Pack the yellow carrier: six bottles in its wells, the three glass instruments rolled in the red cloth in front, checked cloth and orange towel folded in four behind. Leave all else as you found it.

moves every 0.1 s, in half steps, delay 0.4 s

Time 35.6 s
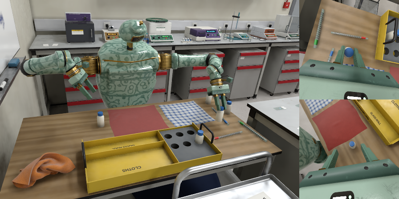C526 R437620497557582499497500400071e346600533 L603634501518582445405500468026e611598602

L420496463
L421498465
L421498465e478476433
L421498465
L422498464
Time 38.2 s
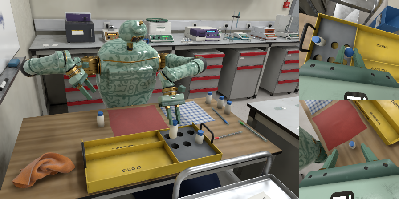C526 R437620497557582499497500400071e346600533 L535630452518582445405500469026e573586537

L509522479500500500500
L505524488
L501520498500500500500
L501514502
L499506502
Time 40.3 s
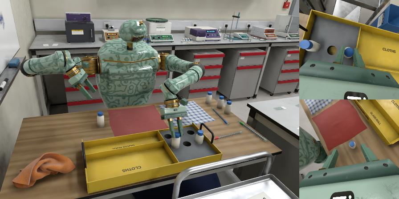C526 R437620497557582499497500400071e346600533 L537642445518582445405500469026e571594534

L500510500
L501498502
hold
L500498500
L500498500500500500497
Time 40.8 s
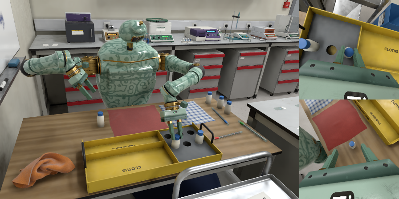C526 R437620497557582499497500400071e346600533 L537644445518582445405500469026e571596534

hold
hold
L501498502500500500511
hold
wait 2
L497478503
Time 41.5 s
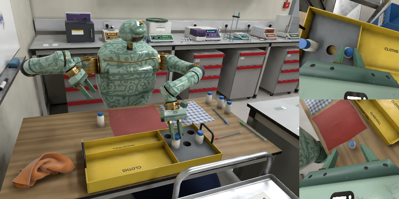C526 R437620497557582499497500400071e346600533 L537644445518582446405500469026e571596534

L496454507500500500503
L498434515
L505428528
L522444546
L539468562
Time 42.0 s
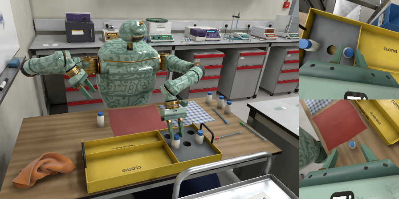C526 R437620497557582499497500400071e346600533 L537641446518582446405500469040e571595534

L551486569
L554492571
L552496571
L552496573
L554496573
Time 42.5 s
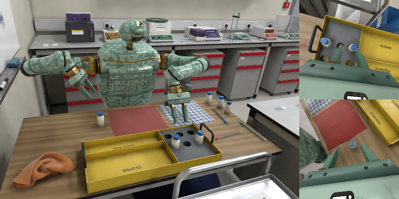C526 R437620497557582499497500400071e346600533 L543628457518582445405500469040e579586541

L554496573
L556498570500498500500
L559502567500496500500
L562506564502496499500
L566508563502496499503
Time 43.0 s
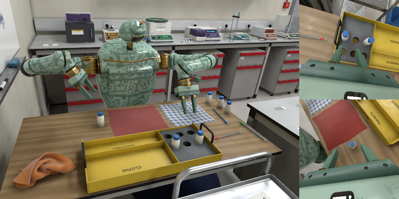C526 R437620497558582499497500400071e346600533 L557627475518582445405500469040e595586557

L566508561502494499500
L566508561502494499500
L564508562500494500500
L564508562500494500500
L565508559
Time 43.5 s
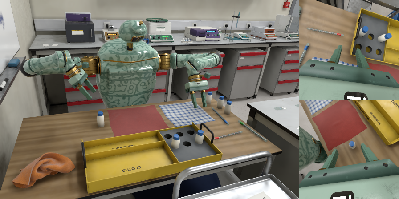C526 R437620497558582499497500400071e346600533 L573628492519582446406500466043e606589578

L565508559502496499500
L565508559500494500500
L564508562500494500503
L564508562500494500500
L566508561
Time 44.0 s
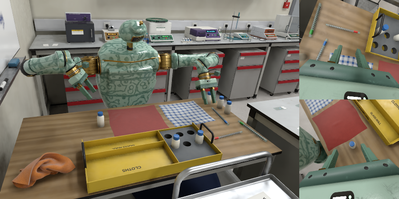C526 R437620497557582499497500400071e346600533 L590630508522582447408500462043e610595600

L563508560502494499500
L563508560501494498504e482524565
Re501502498 L563508560499494498500e478528559
L565506559500496500500e475526554
L557506553500496500500e478518543
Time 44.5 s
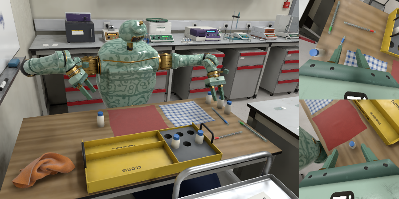C526 R437620497557582499497500400071e346600533 L608632524524582448409499458043e608602621

L545506544500496500500e484514533
L531504531500496500500e489510521
L522502521e493506512
L511500512
hold
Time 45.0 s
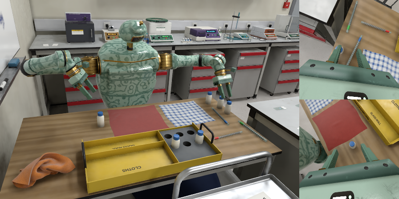C526 R437620497557582499497500400071e346600533 L624634538526582449411500454047e603608636

hold
L500500500
hold
hold
L504510499
L507520496500500500497
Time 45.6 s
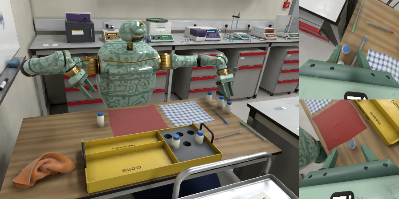C526 R437620497557582499497500400071e346600533 L628635542527582449412500453047e601610639

L511530493
L512534491502500499497
L509534494502500499497
L505530497500500500497
L502522499
L501514502
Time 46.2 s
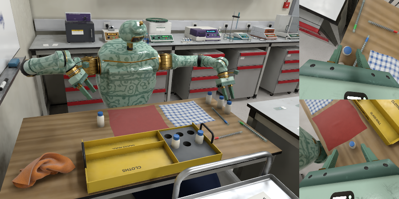C526 R437620497557582499497500400071e346600533 L629640541527582449412500453043e601609639

hold
hold
L498500501
hold
L500500500500500500497
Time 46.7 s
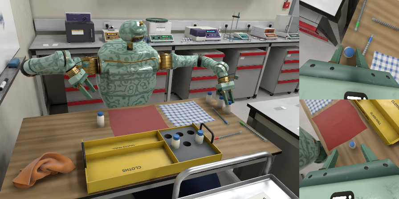C526 R437620497557582499497500400071e346600533 L631646540527582450412500453040e601609639

L500498500
hold
L498498501499500498497
hold
L501500502500500500497
hold
L501500502500500500497
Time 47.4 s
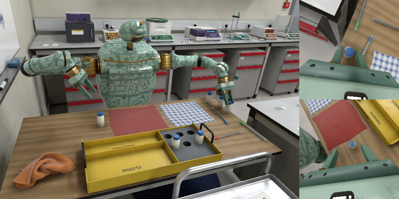C526 R437620497557582499497500400071e346600533 L630646540527582450412500453037e601609639

hold
L500498500500500500497
hold
L500500500500500500497
hold
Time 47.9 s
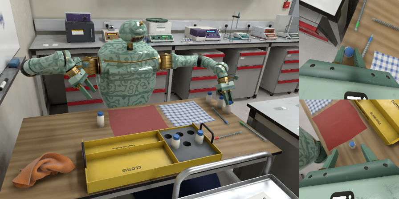C526 R437620497557582499497500400071e346600533 L630646540527582450412500453029e601609639

L500500500500500500497
L500500500500500500497
L500500500500500500497
L500500500500500500497
L500500500500500500497
hold
L500500500500500500497
hold
L500496500
L500478500
L498456501
L496434501e508496490
L493420496501500502500e511494480
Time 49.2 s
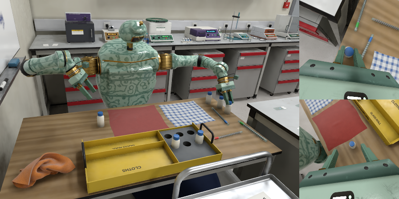C526 R437620497557582499497500400071e346600533 L630646540528582450412501453026e601609639

L477424481e515488469
L458440466500502500500
L443464455500504500497
L433486449500504500500
L430496446500506500500
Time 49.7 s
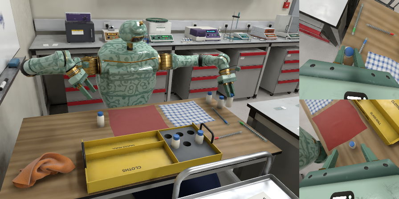C526 R437620497557582498497500400071e346600533 L629631539527582450412500453026e602608636

L428498444
L428500446498504501500
L428500446498506501500
L430498446500506500500
L428498446500506500500
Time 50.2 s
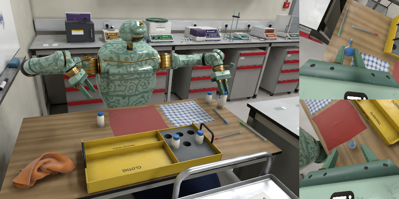C526 R437620497557582499497500400071e346600533 L613625527525582449410500456026e607603625

L428498446e504472427
L428498446500504500500e502470427
L428498446500506500500e494470423
L430500446501506502500
L430498446499506502500
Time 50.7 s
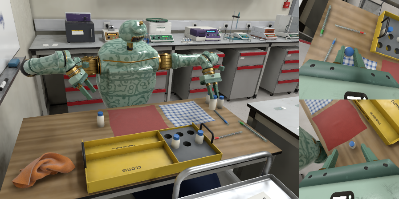C526 R437620497557582499497500400071e346600533 L594625512523582448408500460026e610597608

L429498448
L428498446500504500497
L428498446500506500500
L431498443498506501500
L437500440498506501500
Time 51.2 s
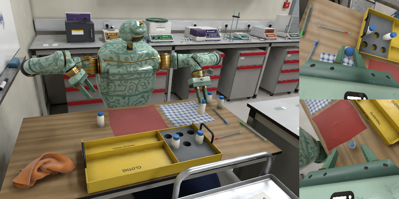C526 R437620497557582498497500400071e346600533 L575625498520582447407500464026e608590587

L447504431
L457508424
L469510421
L479512421
L488512429
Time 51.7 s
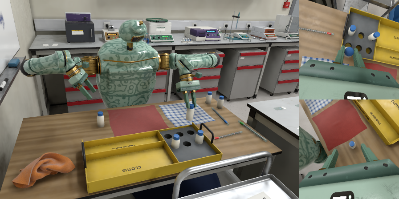C526 R437620497557582498497500400071e346600533 L557625483518582446405500468026e600587565

L493510442
L497506457
L499504471
L498500486
L501498496
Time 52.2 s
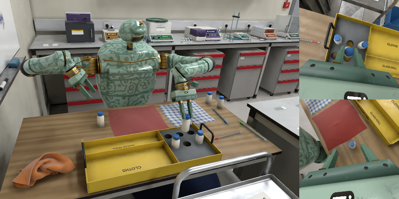C526 R437620497557582498497500400071e346600533 L550629462518582446405500468026e588588549

hold
hold
L502504493
L506510484499502498500
L510516475499502498497
L511520472
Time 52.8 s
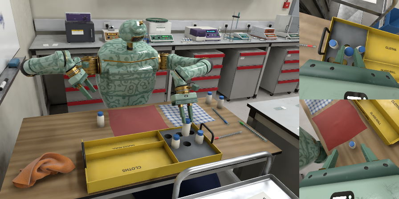C526 R437620497557582499497500400071e346600533 L550629457518582446405500468026e584590544

L509524481
L504524491
L499520498
L500512500
L501506502
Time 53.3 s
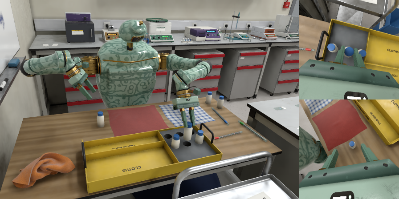C526 R437620497557582499497500400071e346600533 L551633452518582446405500469026e583592542

hold
hold
hold
L499500502
L501506502
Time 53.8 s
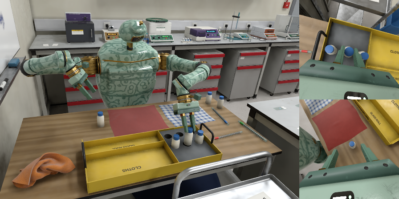C526 R437620497557582499497500400071e346600533 L552637451518582445405500469026e582595542

L500510500
L500510500
L498510501
L501510502
L501510502
L501510502
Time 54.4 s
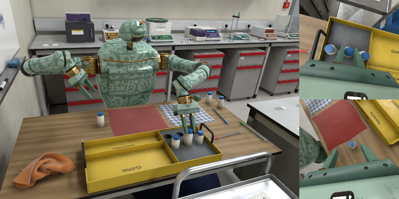C526 R437620497557582499497500400071e346600533 L552639451518582445405500469026e582596542

L498510501
L498510501
L501510502
L501510502
L501510502
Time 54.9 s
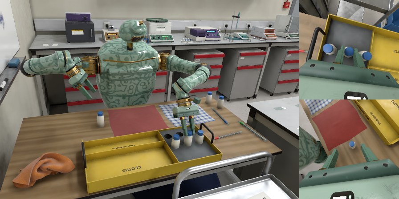C526 R437620497557582499497500400071e346600533 L552642451518582445405500469026e583597542

L500510500
L500510500
L500500500
L500500500502500501497
hold
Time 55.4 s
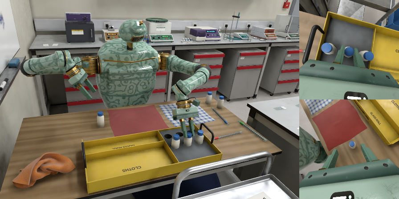C526 R437620497557582498497500400071e346600533 L552644451518581445405500469026e583599542

hold
hold
L501500502500500500500
L501500502500500500511
hold
L500498500
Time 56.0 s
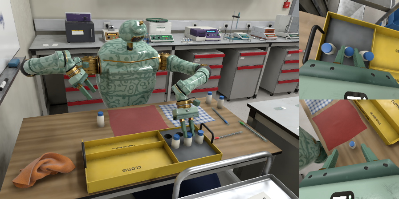C526 R437620497557582499497500400071e346600533 L552644451518582445405500469026e583599541

hold
hold
hold
L497478503
L496454507500500500503
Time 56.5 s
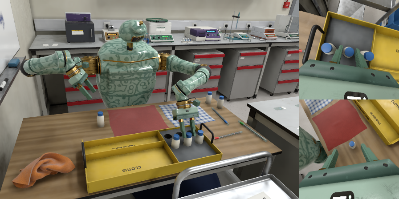C526 R437620497557582499497500400071e346600533 L552645451518582445405500469037e583599542

L496434518
L501428529
L511444551
L523466571
L529482579
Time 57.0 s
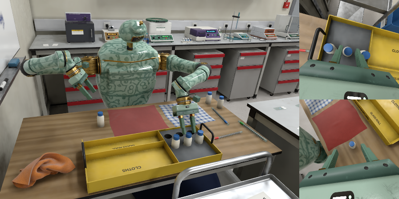C526 R437620497557582499497500400071e346600533 L551638452518582445405500469040e583596542

L531488581
L532494583
L536496584
L540498581
L545502577
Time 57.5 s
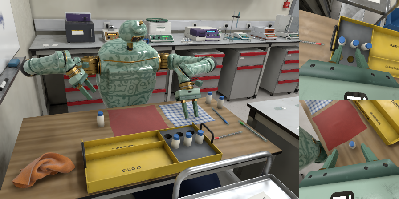C526 R437620497557582499497500400071e346600533 L556627467518582445405500469040e591589552

L548504574
L552506571500500500503
L554508571
L556508570
L556508570
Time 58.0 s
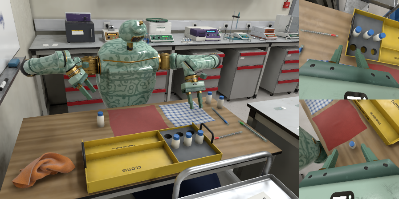C526 R437620497558582499497500400071e346600533 L567627488518582445405500469040e603590571

L554508571
L552508571
L554506571
L554506571
L554508571
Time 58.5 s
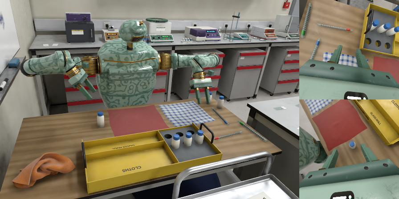C526 R437620497558582499497500400071e346600533 L581629506518581445405500469043e610595595

L553508569
L553506569502498499503
L554506571e471528578
L554506571e466532575
L554508571
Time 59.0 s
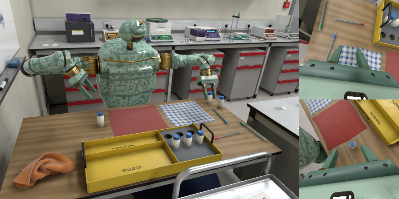C526 R437620497557582499497500400071e346600533 L595631525518581445405500469043e608601620

L552508571
L552508571
L551506567500500500500e460518552
L546504558e467518540
L538504550
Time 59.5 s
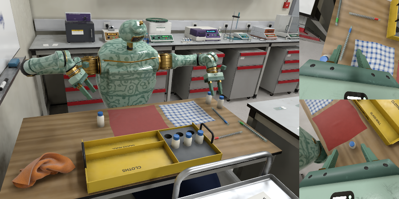C526 R437620497557582499497500400071e346600533 L610633543518582445405500468046e600608641

L528502536
L519502524
L509502512
hold
hold
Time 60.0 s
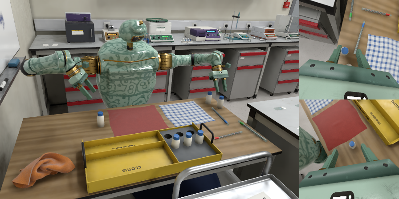C526 R437620497557582499497500400071e346600533 L621635558518582445405500469046e590612654

L500498500
L500500500
L501508496
L500520492500500500496
L501530487
L501536487
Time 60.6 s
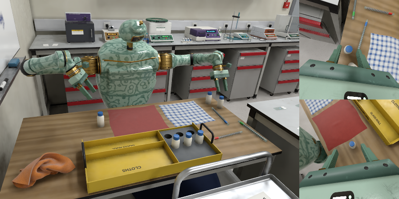C526 R437620497557582499497500400071e346600533 L623635560518582445405500469046e588613655

L501534489e501510498
L500528494e501512496
L499520498
L501514502500500500497
hold
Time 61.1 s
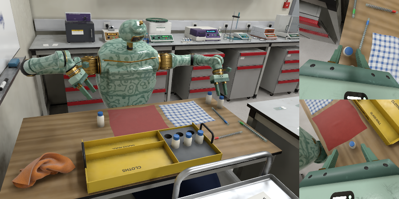C526 R437620497557582499497500400071e346600533 L624642558518582446405500469042e589613655

hold
L500500500
hold
hold
hold
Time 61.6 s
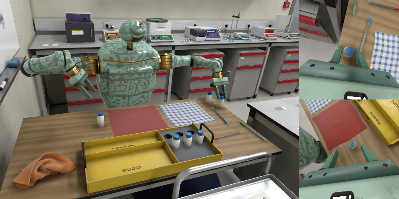C526 R437620497557582499497500400071e346600533 L624646557518582446405500469039e589615655

L498498501500500500497
hold
L500498500500500500497
hold
L501500502500500500497
hold
L500500500500500500497
hold
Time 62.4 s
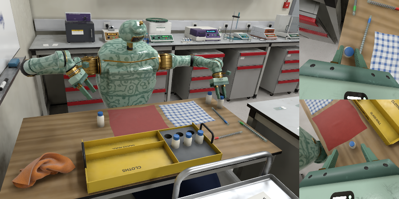C526 R437620497557582499497500400071e346600533 L624646557518582446405500469034e589615654

L500498500500500500497
hold
L501500502500500500497
hold
L498500501500500500497
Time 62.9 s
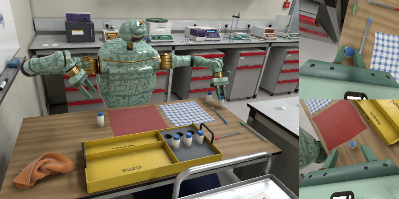C526 R437620497557582499497500400071e346600533 L624646557518582446405500469027e589614654

L498500501500500500497
L500500500500500500497
L500500500500500500497
L500500500500500500497
hold
hold
L500500500500500500497
hold
hold
L500502500
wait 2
L501480502
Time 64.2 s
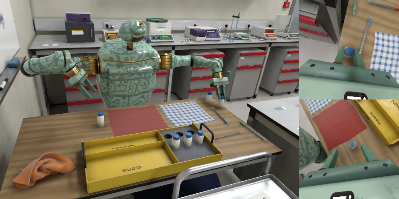C526 R437620497557582499497500400071e346600533 L624646557518582446405500469026e589614654

L500454500
L498430499
L492418494e518486483
L478424479499500502500e525486471
L463440462e530484465
L450468445e534484456
L442486437e535484452
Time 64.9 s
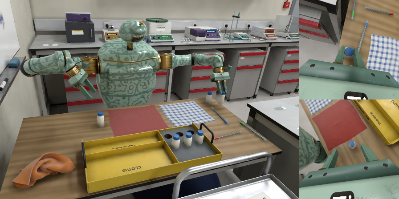C526 R437620497557582499497500400071e346600533 L623636557518582446405500469026e590612653

L438498436500500500497e534484448
L438498436
L438500436
L438498436
L438498436
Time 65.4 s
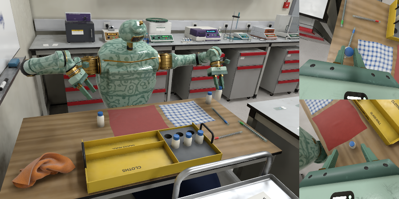C526 R437620497557582498497500400071e346600533 L612625545518582445405499468026e598608644

L438498436
L438500436
L438500436
L438498436
L438498438e502472404
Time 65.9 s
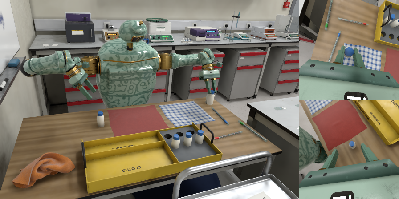C526 R437620497557582498497500400071e346600533 L595625528518582446405499468026e607602626

L438498438
L440498435
L440502435
L443502432
L449506431
